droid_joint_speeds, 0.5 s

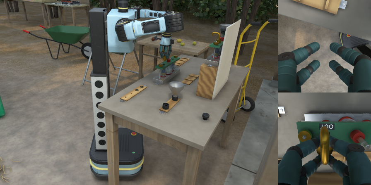R joints 107 26 -101 121 101 -80 36, 337 -28 1019, 0 -1 -100, 55 83 -1, 0, tips 19 -3 130, 19 4 130, -19 3 130, -19 -3 130. L joints 95 83 -94 117 -89 91 -75, 402 362 1009, 0 0 -100, -32 -95 0, 16, tips 18 16 131, 19 -16 131, -19 -16 131, -19 16 131. Torso joints 734. Base. Camera 117 -1476 1481, 3 89 -46, 100 -2 3

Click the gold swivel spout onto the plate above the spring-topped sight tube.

[-0.03, -0.03, -0.03, -0.02, -0.04, 0.02, 0.02, 1.00, 0.000, 0.000, 0.000, 0.000, 0.000, 0.000, 0.000, 0.000, 0.000, 0.000, 0.000, 0.000, 0.00, 0.00, 0.00, 0.00, 0.00, 0.00, 0.00, 0.86, 0.000, 0.000, 0.000, 0.000, 0.000, 0.000, 0.000, 0.000, 0.000, 0.000, 0.000, 0.000, 0.000, 0.000, 0.000, 0.000]
